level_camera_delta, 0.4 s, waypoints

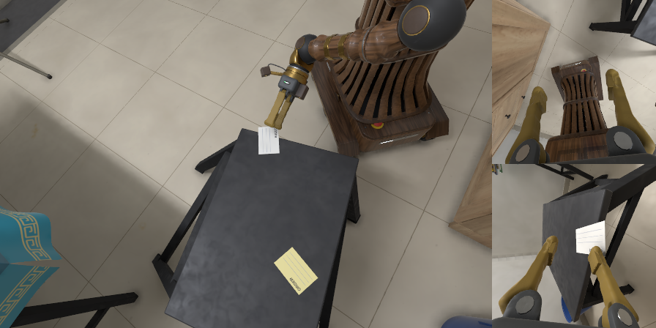R -12 647 387, -47 46 -75, 26 89 38, 54. L 457 413 333, 0 100 0, -98 0 -19, 100. Camera 698, -13 92 38, 99 14 0

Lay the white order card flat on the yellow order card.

R523534543470495519500 L500500500500500500500
